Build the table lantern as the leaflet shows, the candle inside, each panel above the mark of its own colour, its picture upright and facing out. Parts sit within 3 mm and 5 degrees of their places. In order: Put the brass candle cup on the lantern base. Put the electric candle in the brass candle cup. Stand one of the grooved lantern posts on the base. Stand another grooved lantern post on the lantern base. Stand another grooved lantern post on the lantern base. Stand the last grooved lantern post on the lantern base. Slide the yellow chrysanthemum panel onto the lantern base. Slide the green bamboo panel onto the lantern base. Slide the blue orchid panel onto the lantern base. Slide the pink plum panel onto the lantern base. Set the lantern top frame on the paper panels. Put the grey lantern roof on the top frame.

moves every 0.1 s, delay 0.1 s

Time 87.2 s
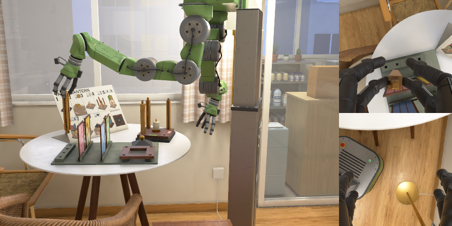C512 R550632754467594492477500597126t518426647i518574647m482574647r482426647e548558687 L379559649458590512528500596030t518523647i518477647m482483647r482517646e476533626

L524462532500524499500
L526470534500526499500
L529482536500529499500
L531491537501531499500
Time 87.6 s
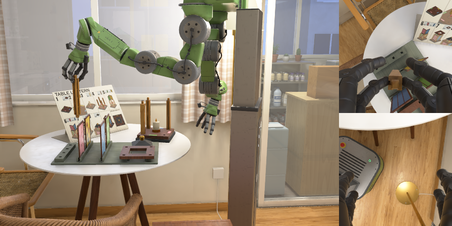C512 R550632754467594492477500597126t518426647i518574647m482574647r482426647e548558687 L389545663464590525559501580030t518523647i518477647m482483647r482517646e477526628

L533497538501532499500
L533499537500532499500
L535500536500532499500
L536500535501533499500
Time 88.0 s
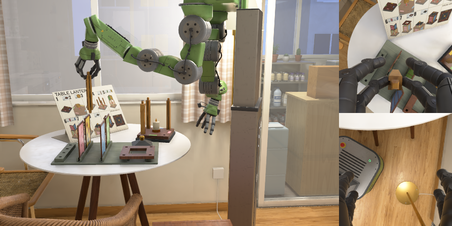C512 R550632754467594492477500597126t518426647i518574647m482574647r482426647e548558687 L402544678479590538588501547030t518523647i518477647m482483647r482517646e479524631

L537500533501533499500
L538500532500532499500
L539501530500532500500
L540504528500532500500
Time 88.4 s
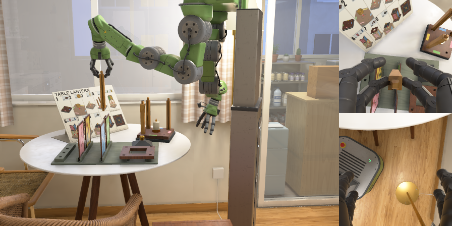C512 R550632754467594492477500597126t518426647i518574647m482574647r482426647e548558687 L418544692498590543600500504030t518523647i518477647m482483647r482517646e481522635

L542510526500533499500
L543515525500532499500
L544520524500532499500
L545523522500532499500
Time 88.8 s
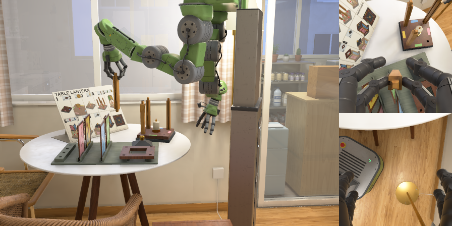C512 R550632754467594492477500597126t518426647i518574647m482574647r482426647e548558687 L435549703517590540591501460030t518523647i518477647m482483647r482517646e484521639

L547525520500532499500
L547525518500532499500
L548525517500532499500
L549525516500532499500
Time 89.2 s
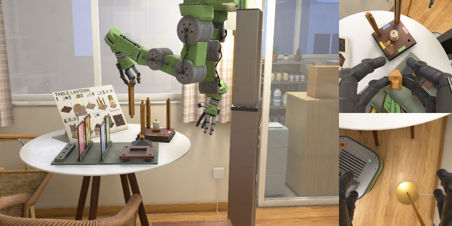C512 R550632754467594492477500597126t518426647i518574647m482574647r482426647e548558687 L454559711533590528564500423030t518523647i518477647m482483647r482517646e489524645

L550525515500532500500
L550525514500531500500
L551524513500531499500e516503515
L551524512500531499500e517503515
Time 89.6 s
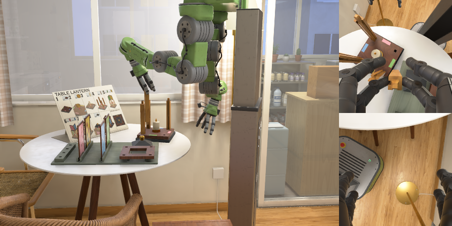C512 R550632754467594492477500597126t518426647i518574647m482574647r482426647e548558687 L475570717542590510524500403030t518523647i518477647m482483647r482517646e495527651

L547523510501528500500e516504514
L540523508501523500500e514508513
L528518505500516500500
L517514502500510500500
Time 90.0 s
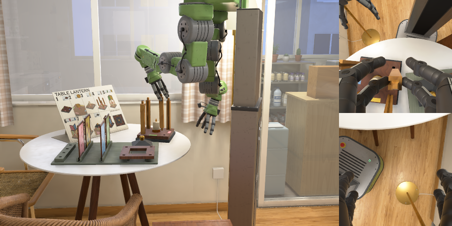C512 R550632754466594492477500597126t518426647i518574647m482574647r482426647e548558687 L493580721543590494486500401030t518523647i518477647m482483647r482517646e502529656

L508506500
L503502499
hold
hold
